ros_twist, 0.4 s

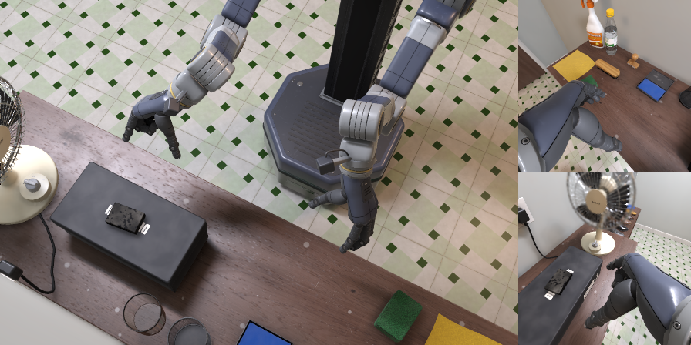R 688 -205 1027, 46 9 -88, 13 -99 -3, 71, tips 15 -12 123, 15 104 124, 6 44 74, -10 40 66, -22 39 59. L 669 200 1015, 33 -35 -88, -42 -89 19, 90, tips 15 6 124, 21 -99 126, 4 -99 126, -12 -100 122, -28 -99 105. Camera 1041 245 2043, -36 -20 -91, -47 88 -1

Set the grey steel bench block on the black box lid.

right_twist: {linear: {x: -0.030, y: 0.001, z: 0.010}, angular: {x: 0.00, y: 0.06, z: 0.01}}
right_gripper: {position: 0.072}
right_thumb: {thumb_x: 0.000, thumb_y: 0.000, thumb_z: 0.000}
right_index: {index_x: 0.000, index_y: 0.000, index_z: 0.000}
right_middle: {middle_x: 0.000, middle_y: 0.000, middle_z: 0.000}
right_ring: {ring_x: 0.000, ring_y: 0.000, ring_z: 0.000}
right_little: {little_x: 0.000, little_y: 0.000, little_z: 0.000}
left_twist: {linear: {x: 0.000, y: 0.000, z: 0.000}, angular: {x: 0.00, y: 0.00, z: 0.00}}
left_gripper: {position: 0.090}
left_thumb: {thumb_x: 0.000, thumb_y: 0.000, thumb_z: 0.000}
left_index: {index_x: 0.000, index_y: 0.000, index_z: 0.000}
left_middle: {middle_x: 0.000, middle_y: 0.000, middle_z: 0.000}
left_ring: {ring_x: 0.000, ring_y: 0.000, ring_z: 0.000}
left_little: {little_x: 0.000, little_y: 0.000, little_z: 0.000}
